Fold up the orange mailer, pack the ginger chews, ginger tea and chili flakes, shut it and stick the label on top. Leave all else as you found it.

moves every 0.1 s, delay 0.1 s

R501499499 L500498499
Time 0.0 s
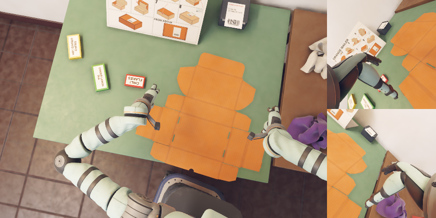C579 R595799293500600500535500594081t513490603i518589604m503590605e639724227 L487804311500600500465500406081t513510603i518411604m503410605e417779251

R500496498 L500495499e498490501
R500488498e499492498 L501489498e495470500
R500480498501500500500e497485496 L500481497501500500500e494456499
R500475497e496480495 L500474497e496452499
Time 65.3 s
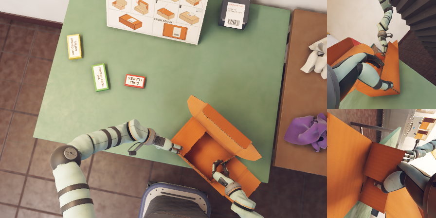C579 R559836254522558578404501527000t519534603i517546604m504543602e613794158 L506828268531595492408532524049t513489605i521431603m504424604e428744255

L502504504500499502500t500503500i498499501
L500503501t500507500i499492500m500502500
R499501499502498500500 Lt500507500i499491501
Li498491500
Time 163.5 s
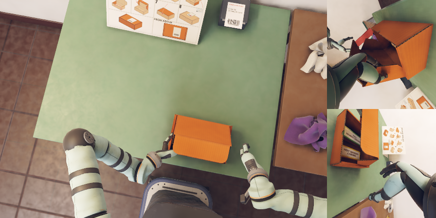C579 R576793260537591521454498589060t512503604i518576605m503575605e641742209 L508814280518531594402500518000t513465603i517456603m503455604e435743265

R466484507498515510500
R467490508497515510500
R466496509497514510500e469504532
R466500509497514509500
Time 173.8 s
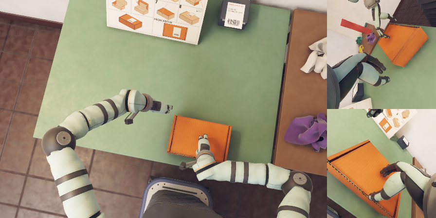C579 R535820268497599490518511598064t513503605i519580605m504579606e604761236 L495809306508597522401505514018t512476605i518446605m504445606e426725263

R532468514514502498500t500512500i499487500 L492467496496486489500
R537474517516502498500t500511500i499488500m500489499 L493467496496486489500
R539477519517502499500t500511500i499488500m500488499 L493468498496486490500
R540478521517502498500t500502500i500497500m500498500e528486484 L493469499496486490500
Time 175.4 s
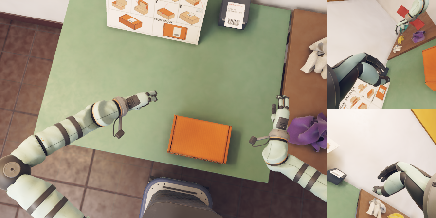C579 R600779309508564576525425560023t513522604i518557605m503558605e639739213 L486772305536591521421542455018t512476605i518446605m504445606e402711243

R535481519516502499500e500504499
R522488511510501499500
R507495503
hold
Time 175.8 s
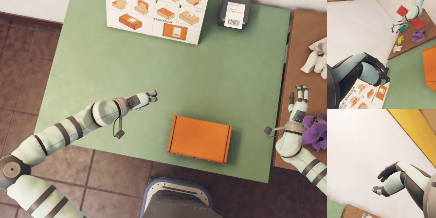C579 R612773316510549587526415545024t513521604i518557605m503558605e640740212 L487772305536591521421542455018t512476605i518446605m504445606e402711243

hold
hold
hold
hold
L501499498
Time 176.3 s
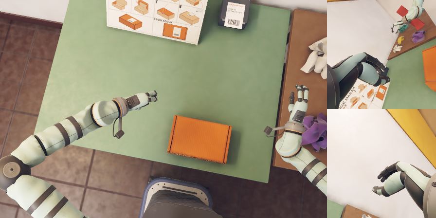C579 R612773316510548587526414545024t513521604i518557605m503558605e640740212 L486772305536591521421542455018t512476605i518446605m504445606e402711242

R499498499
L500498498
hold
hold
B501498504
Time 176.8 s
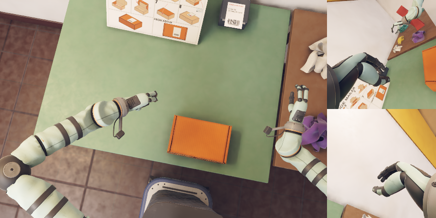C579 R612773316510549587526414545024t513521604i518557605m503558605e640740212 L487772304536591521421542455018t512476605i518446605m504445606e402711242

B505494516
B510489533
B515484548
R503501501 B518480558
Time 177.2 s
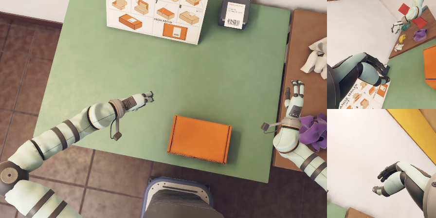C579 R607772322506548587523414546024t513521604i518557605m503558605e641740220 L482772304536591523424542451018t512476605i518446605m504445606e402711238

B520478563
B521478564
B519480561
B516483551
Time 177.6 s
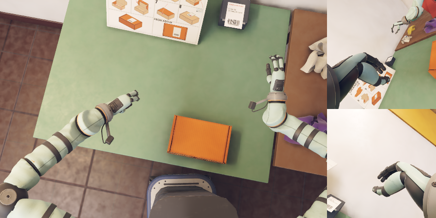C579 R589773344489549587515414550024t513521604i518557605m503558605e640740250 L470772304530591529434542437018t512476605i518446605m504445606e402711224

B512487537
B506493521
hold
hold
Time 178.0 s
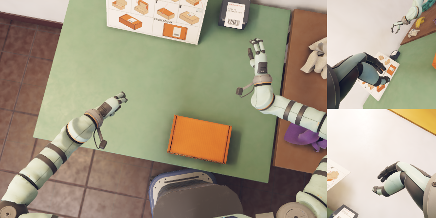C579 R575773356479549585509415551024t513521604i518557605m503558605e637740268 L461772302527591532442542430018t512476605i518446605m504445606e403711214

hold
hold
hold
hold
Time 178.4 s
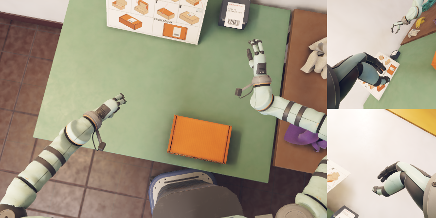C579 R574772355479548585508414551024t513521604i518557605m503558605e637740268 L461772301527591533442542430018t512476605i518446605m504445606e403711214

hold
hold
hold
R500500499e500508499 L500500499
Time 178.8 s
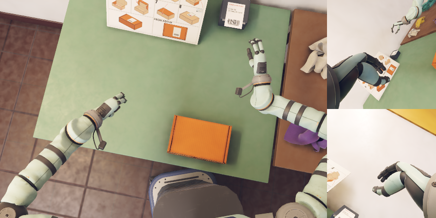C579 R574773356479548585508414551024t513521604i518557605m503558605e637740268 L461772301527591532442542430018t512476605i518446605m504445606e403711214

R500506500e503525494 L500506500e501506503
R500513500e504541490 L501512500e500511504
R500518499500500500500e504549489 L501518500e499517504
R501522499e502553489 L500522499500500500500e499521504
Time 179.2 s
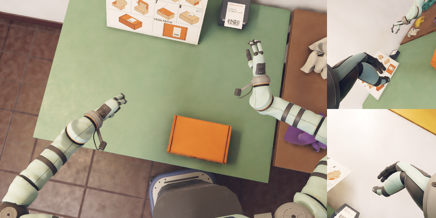C579 R574776356479549585508415551024t513521604i518557605m503558605e638750265 L461776301527591532442542430018t512476605i518446605m504445606e403714215

R500527499e499557489 L500527499e498525504
R500523499e498550491 L500523499e498523504
R500520499e498542494 L500519499e498520503
R500518499500500500500e498539495 L500518499e499519503
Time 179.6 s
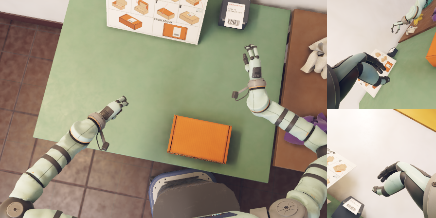C579 R574788356479549584508415552024t513521604i518557605m503558605e639773261 L461787302527591532442542430018t512476605i518446605m504445606e402724216

R500520499e496542494 L500521499499500500500e498521504
R500519499e496540495 L501519499e498520504
R500519499e495540495 L501519499e498520503
R500518499e494541495 L500518499e498520503
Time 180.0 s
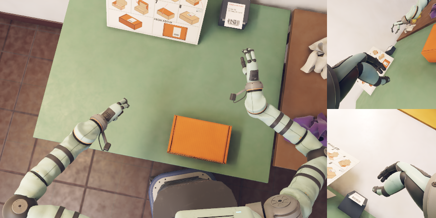C579 R574797356479550584508415552024t513521604i518557605m503558605e638790258 L461797302527591531442541429018t512476605i518446605m504445606e402732217

R500518499e493542494 L500518499e498520503
R500518499e492542494 L500518499e498519503
R500517499e489544493 L500517499e498520503
R500516499e486546492 L501516498501500500500e498519502
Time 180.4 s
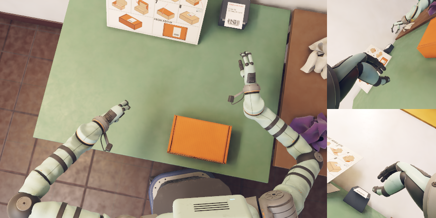C579 R574806356479550584508415552024t513521604i518557605m503558605e635808255 L461805302527591531442541429018t512476605i518446605m504445606e401741218

R500512498e485544493 L501512498e499516501
R500505498502500500500e484538494 L501506498e500510501
R501499498e484526495 Le500503501
R501499499500500500500
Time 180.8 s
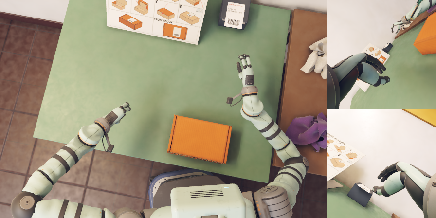C579 R574812356480549585508415552024t513521604i518557605m503558605e630826252 L461811301527591532442542430018t512476605i518446605m504445606e400747217

hold
L501501500
R500499499
hold
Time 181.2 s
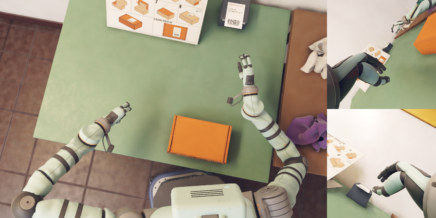C579 R575812356480549584508415552024t513521604i518557605m503558605e630825252 L461811301527591532442542430018t512476605i518446605m504445606e400747217

hold
Re508491506
R500500500e519476514
Re523466518
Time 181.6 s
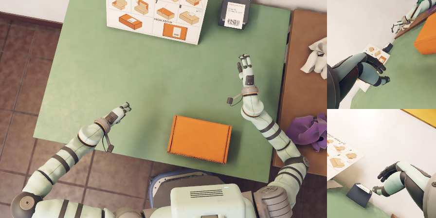C579 R575812356480549585508415552024t513521604i518557605m503558605e632824253 L461811301527591532442542430018t512476605i518446605m504445606e400747217

Re521461519
Re517459520
Re513459520
Re509460520
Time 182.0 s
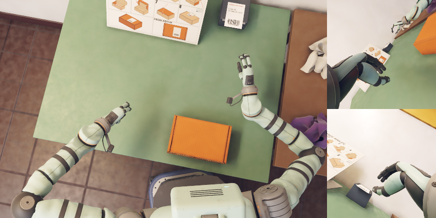C579 R574812356480549585508414551024t513521604i518557605m503558605e641808261 L461811301527591532442542430018t512476605i518446605m504445606e400747217

R501499499e505464518
Re501478511
hold
hold
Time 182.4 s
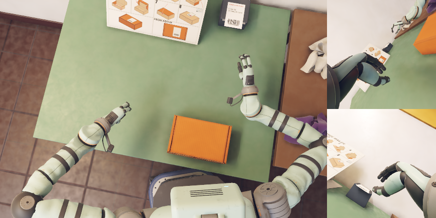C579 R575812356480549585508414551024t513521604i518557605m503558605e643794268 L461811301527591532442542430018t512476605i518446605m504445606e400747217

hold
hold
R498494522
R495490545
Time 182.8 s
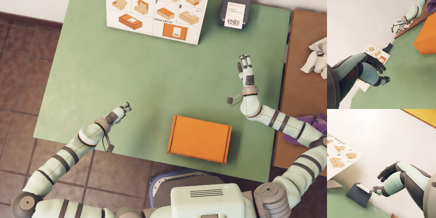C579 R575812357480549584508415552024t513521604i518557605m503558605e643793268 L461811301527591532442542430018t512476605i518446605m504445606e400747217

R494489552e474498528
R494488552e471496529
R494487552501500501500e468496529
R495487548e466496526
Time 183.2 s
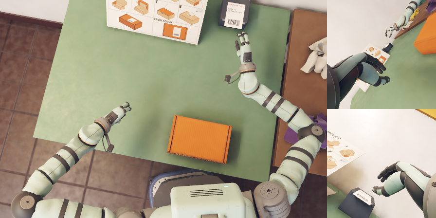C579 R572807381479549585508415551024t513521604i518557605m503558605e633793278 L461811301527591532442542430018t512476605i518446605m504445606e400747217

R497491528
R499495508
hold
hold
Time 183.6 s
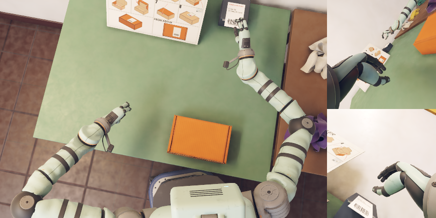C579 R570805391479549585508414551024t513521604i518557605m503558605e624791285 L461811301527591532442542430018t512476605i518446605m504445606e400747217

R500515499
R499532498
R499538498e487521499
R500536500500501500500e485518501
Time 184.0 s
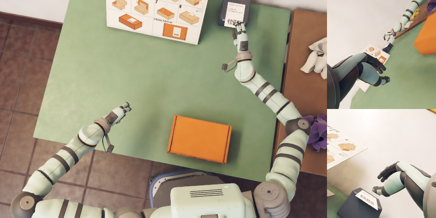C579 R570814391479549585508414551024t513521604i518557605m503558605e622796284 L461811301527591532442542430018t512476605i518446605m504445606e400747217

R502530510
R504522520
R504512521
R504503517
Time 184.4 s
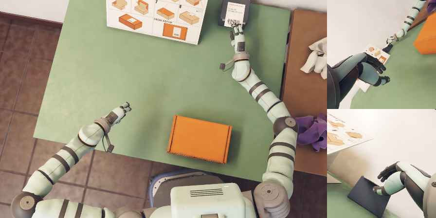C579 R571827397480549585509414551024t513521604i518557605m503558605e613802286 L461811301527591532442542430018t512476605i518446605m504445606e400747217

R503498509
hold
hold
Rt500503500i500498500m500497500
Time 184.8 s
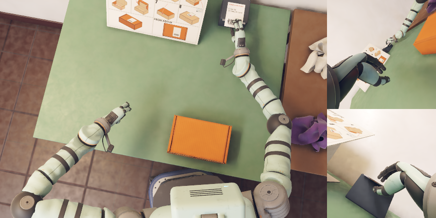C579 R571827401480549585509414551024t513521604i518557605m503558605e607801289 L461811301527591532442542430018t512476605i518446605m504445606e400747217

Rt500505500i500495500m500495500
Rt500505500m500495500
Rt500504500i500495500m500495500
Rt500504500i500495500m500495500
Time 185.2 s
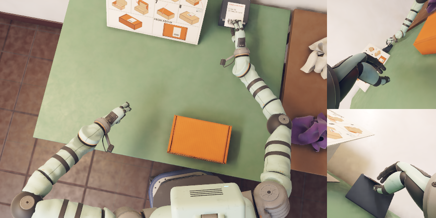C579 R571828401480549585509415551015t513526604i518553605m503553605e607801289 L461811301527591532442542430018t512476605i518446605m504445606e400747217

Rt500504500i500495500m500495500
Rt500504500i500495500m500495500
Rt500504500i500495500m500499500
Rt500504500i500495500m500500499
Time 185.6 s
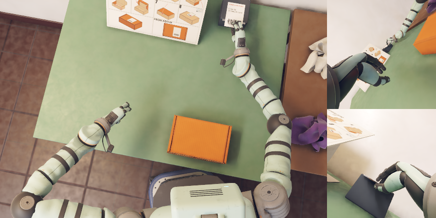C579 R571827401480549585509414551005t513531604i518546606m503549606e607801289 L461811301527591532442542430018t512476605i518446605m504445606e400747217

Rt500505500i500495500
Rt500505498i500496498m500496498
Rt502517492i499487494m501491497
Rt504528484i498480489m501488495
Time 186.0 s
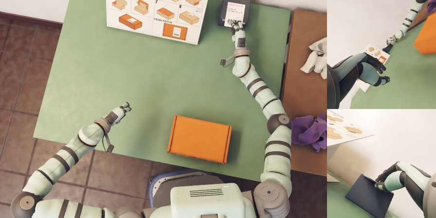C579 R572827401480549585509414551001t513533604i518544606m503549605e608801289 L461811301527591532442542430018t512476605i518446605m504445606e400747217

Rt504529483i497479488m501487494
hold
Ri498478487m500487493
hold
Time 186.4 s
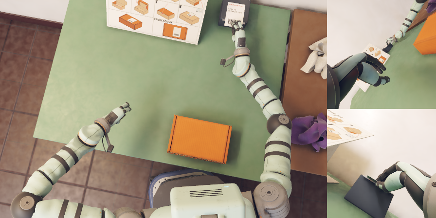C579 R571827401480548585509414550000t513536603i518544605m505547605e607801289 L461811301527591532442542430018t512476605i518446605m504445606e400747217

hold
R500487495
R499474492
R499466488t506526484m499491495e522486498
R499463489e518483499
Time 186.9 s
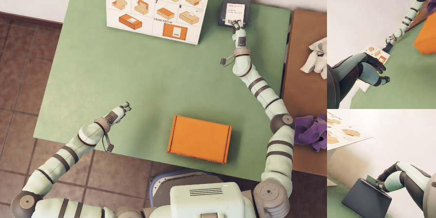C579 R571822400480549585509415551000t512537603i517543605m505545604e612800288 L461812302527591532442542430018t512476605i518446605m504445606e400747217

R499464490e514484499
R499466491e513484499
R498467492e511484500
R498469492e509485500
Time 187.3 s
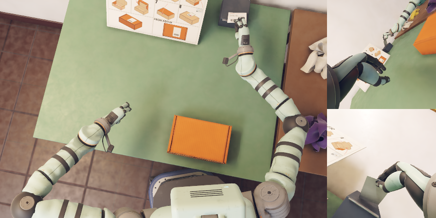C579 R571807395480549585509415551000t512537602i517543605m504545604e620792287 L461811301527591532442542430018t512476605i518446605m504445606e400747217

R500479494
hold
hold
Rt506525486
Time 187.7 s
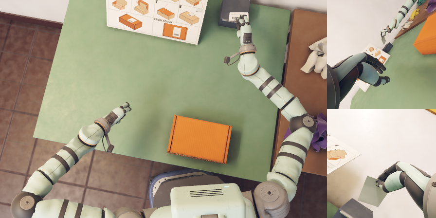C579 R570799393480549585509415551000t512537602i517543605m504545604e623788287 L461811301527591532442542430018t512476605i518446605m504445606e400747217

R500497499
R500492499e496507498 L500494498
R500485498501500500500e492511494 L501487498501500500500e501490500
R501480497e488508491 L501480498e502484500
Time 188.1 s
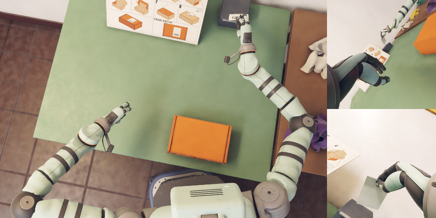C579 R570798394480549585509415551000t512537602i517543605m504545604e623789286 L461811301527591532442542430018t512476605i518446605m504445606e400746217

R502475497e484502491 L500475498e503479500
R501472498501500500500e482498492 L501472498e504474500
R500474498e482494493 L500474498e504475501
R500477499e483490494 L500476499e504477501
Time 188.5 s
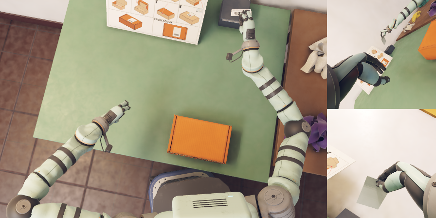C579 R570787393480548585509414550000t512537602i517543605m504545604e618790282 L461800301527590533442543430018t512476605i518446605m504445606e401737216

R501478500e484487495 L500478500e503479502
R500479499e484487495 L500479500e503480502
R500479498e484486495 L501479499e503480502
R501479498t507525486m500490495e484484496 L501479499e503480501
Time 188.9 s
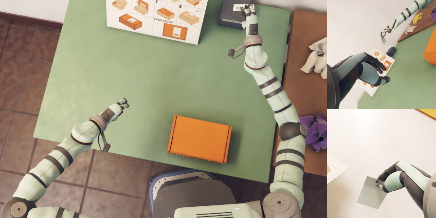C579 R570777393480548585509414550000t512537602i517543605m504545604e612784279 L461791301527591532442542430018t512476605i518446605m504445606e402727215

R501478499e484483496 L501479499e503480502
R501480499e484483497 L500479499e503480501
R500481499m502492496e484483497 L500480499e503481501
R500480499e483483497 L501480500e503480502
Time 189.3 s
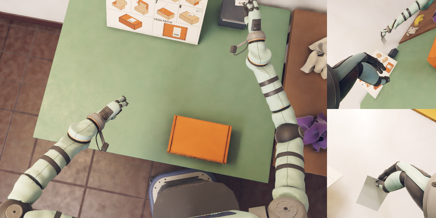C579 R570769393480548585509414550000t512537602i517543605m501544604e607777277 L461782301527591533442542430018t512476605i518446605m504445606e403718215

R500480499e483482497 L500480500e503480502
R500482499499501500500e481482497 L500482499e503482502
R501487498e479484496 L501486499e502486503
R501493498e482491497 Le501493503
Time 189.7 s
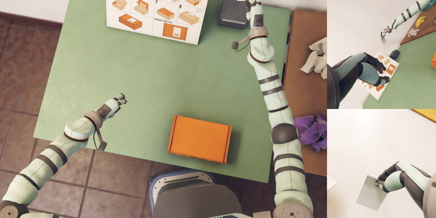C579 R570761394480548585509414551000t512537602i517543605m502545604e600769275 L461774301527591533442542430018t512476605i518446605m504445606e405709215

R500498499500500500500e489498499 L500498499499500500500
Re495502501
L501497500
hold
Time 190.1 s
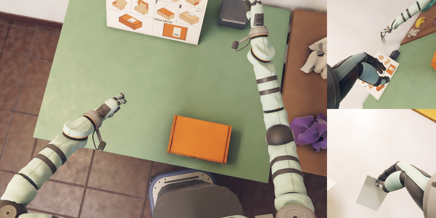C579 R570760394480549585509414551000t513537602i517543605m502545604e595768274 L461773301527591532442542430018t512476605i518446605m504445606e405707216

hold
B498501496
B492505484
B485512467
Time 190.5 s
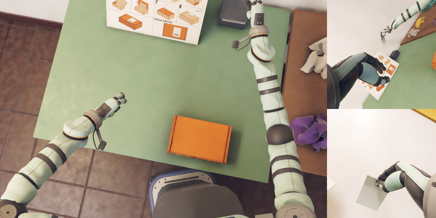C579 R571760394481549585509414551000t513537602i517543605m502545604e596768273 L461773301527591531442542430018t512476605i518446605m504445606e405707216

Rt506524487i499478487m502491495 B478518452
B472521442
B470523436
B470524435
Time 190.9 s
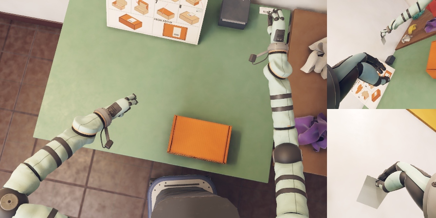C579 R593760377492549587516414549000t513537603i517543605m504545604e602768254 L472772300531591528433542438018t512476605i518446605m504445606e404707222

B472522440
B477518451
B483513464
Rm500490494 B491506481
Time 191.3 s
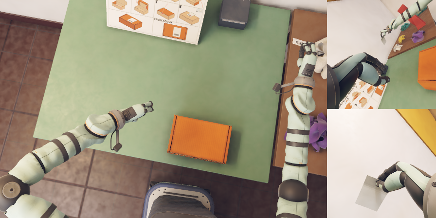C579 R617759349508548587524414545000t513537603i517543605m505545604e604767228 L485772295536591522423542451018t512476605i518446605m504445606e405707232

hold
hold
Ri498478487m497489494
hold
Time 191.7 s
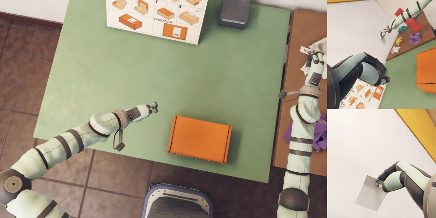C579 R622760344511549587526414545000t513537603i517543605m507544604e604767223 L488773295536591520422542454018t512476605i518446605m504445606e406707234

hold
Ri498479487m497488493
hold
Rt506525486m498489493
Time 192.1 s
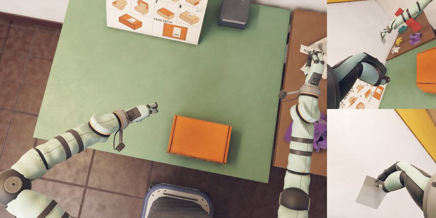C579 R621760344511548587526414545000t513536603i518542605m506544604e604768223 L487772294536591520422542454018t512476605i518446605m504445606e405707234

Rm501492495
hold
R490502489500499500500m499490494 L506506499500504503500t500503500i500497500m500497500
R475510476500497500500 L515517499499509506500
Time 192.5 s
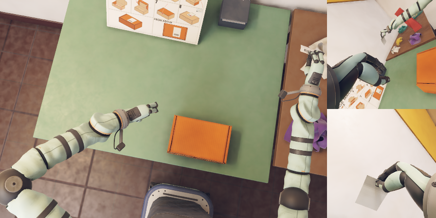C579 R622760344511549587526414545000t513536603i517542605m504544604e604768223 L487772295536591520422542454018t512476605i518446605m504445606e405707234

R466515469500496500500m501491495 L521525500498512509500
R464517468500495500500m502493496 L523526500499513510500
R463518468501495500500 L522526501499513510500
R462517468501495500500m500491495 L522527500498513509500
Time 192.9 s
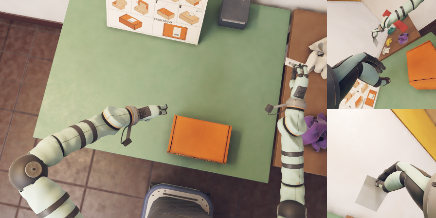C579 R608766333506549587523415546000t513536603i517542605m504544604e606780212 L495783295528595513411531467023t512479605i518443605m504442606e417706244

R462516468500495500500 L522526500498513509500
R462517468500495500500e491521473 L522526500499513510500
R462517467500495500500 L522527500499513510500
R463517468500495500500 L523527500499513510500
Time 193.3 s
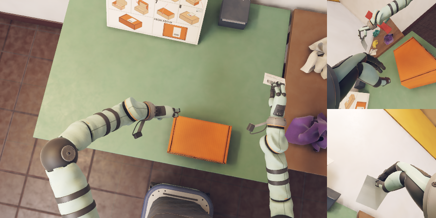C579 R592775319500549587520415548000t513536603i517542605m504544604e602791199 L504796296516599505402517486024t512479605i518443605m504442606e436707255

R463517468501495500500 L523526500499513509500
R462518468501495500500 L522526500499513509500
R462517468500495500500 L516519499500509507500
R461517468500495500500e480512472 L507507499
